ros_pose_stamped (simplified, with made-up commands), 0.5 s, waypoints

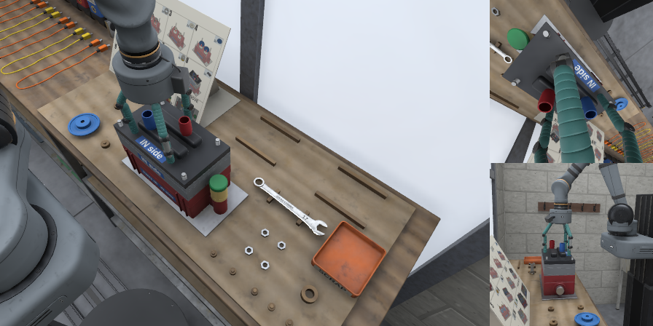R 392 49 1034, 0 0 -100, -100 2 0, 120. Base. Camera 155 -365 1560, 46 37 -81, 65 -76 2
pose: {position: {x: 0.3919, y: 0.0488, z: 1.0344}, orientation: {x: 0.701, y: -0.714, z: 0.002, w: 0.000}}
gripper: {position: 0.1199}
base: {forward: 0.0000, left: 0.0000, turn_left: 0.000}

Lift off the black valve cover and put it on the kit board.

pose: {position: {x: 0.3916, y: 0.0489, z: 1.0343}, orientation: {x: 0.701, y: -0.713, z: 0.002, w: 0.000}}
gripper: {position: 0.0589}
base: {forward: 0.0001, left: 0.0000, turn_left: 0.000}
